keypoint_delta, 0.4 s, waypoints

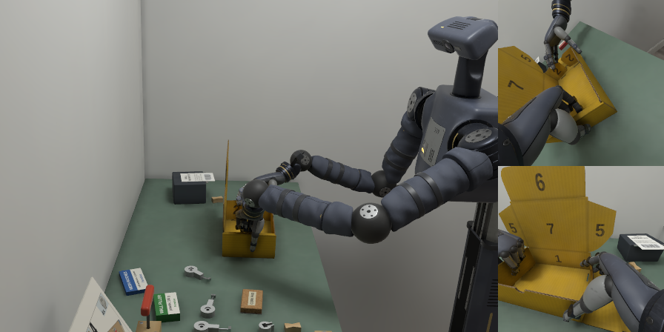R 61 768 1688, -19 73 -65, -98 -18 8, 96, tips 15 -9 124, 21 100 126, 9 107 125, -16 103 120, -28 98 106. L 43 790 1479, -7 100 -3, 4 -3 -100, 5, tips 16 -27 124, 19 -51 121, 7 -44 56, -10 -43 56, -22 -42 51. Base. Camera 1678, 1 35 94, 100 -4 0

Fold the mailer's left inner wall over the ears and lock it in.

R495505500499497499507502500t500502500i500500500m495498500r504495502l500500500 L499502488507502512507500501t501486496i498496501m500499506r500500500l500500500 B500500500
